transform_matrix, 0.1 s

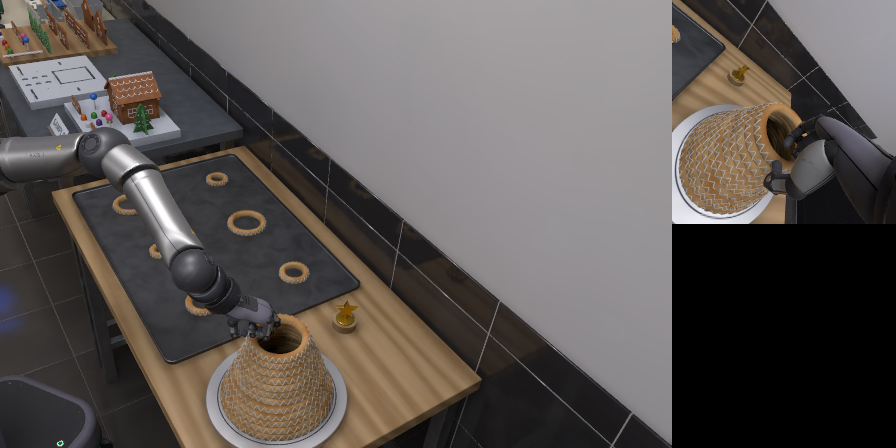R 42 -753 182, 0 0 -100, 50 -86 0, 12, tips 14 22 91, 14 57 92, 6 37 60, -8 33 53. Base. Camera -652 -1095 1022, 77 23 -60, 35 -93 9
matrix: 0.864 0.503 0.003 0.042 0.503 -0.864 -0.002 -0.753 0.002 0.003 -1.000 0.182; gripper: 0.012; thumb: 0.014 0.022 0.091; index: 0.014 0.057 0.092; middle: 0.006 0.037 0.060; ring: -0.008 0.033 0.053
base: 0.000 0.000 0.000

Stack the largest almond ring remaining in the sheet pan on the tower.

matrix: 0.864 0.503 0.004 0.044 0.503 -0.864 -0.002 -0.752 0.002 0.003 -1.000 0.189; middle: 0.005 0.037 0.061; ring: -0.009 0.034 0.055
